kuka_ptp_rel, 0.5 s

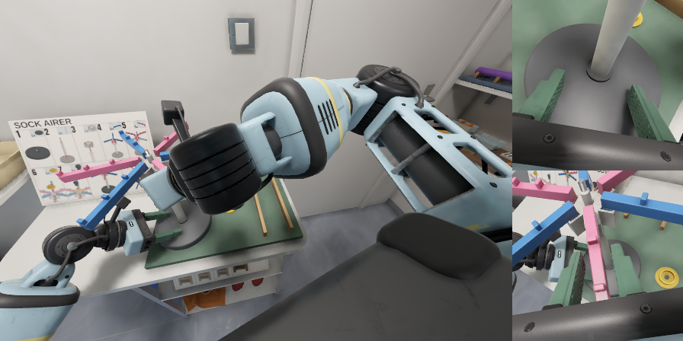R joints 125 24 -87 130 -130 83 87, 461 11 287, 73 33 -59, 40 -92 -1, 30. L joints 55 30 -34 101 -105 64 -38, 529 78 60, 24 -78 -58, -96 -29 0, 70. Torso joints 430. Base. Head -26 43. Camera 176 -36 525, 66 -32 -68, -43 -90 0

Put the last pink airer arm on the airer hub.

R: PTP_REL {A1 2.80, A2 1.85, A3 2.30, A4 2.50, A5 4.54, A6 0.91, A7 0.07}
R: GRIP(54.2)
L: PTP_REL {A1 -0.36, A2 -0.09, A3 -0.14, A4 -0.35, A5 -0.01, A6 -0.24, A7 -0.34}
SET_torso({t1 2.3})
